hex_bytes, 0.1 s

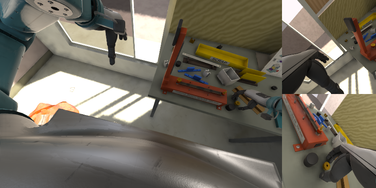R 534 546 208, 0 100 0, -12 0 99, 44, tips 15 16 124, 23 76 125, 6 72 125. L -77 254 293, 0 100 0, -24 0 -97, 96, tips 15 12 123, 21 -106 124, 4 -106 125. Base. Camera 1361, 0 90 43, 100 0 0

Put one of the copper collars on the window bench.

81480976880080082B92080382C8008077F08018007F37FF800800800800800800000800800800800800800800800800800800800
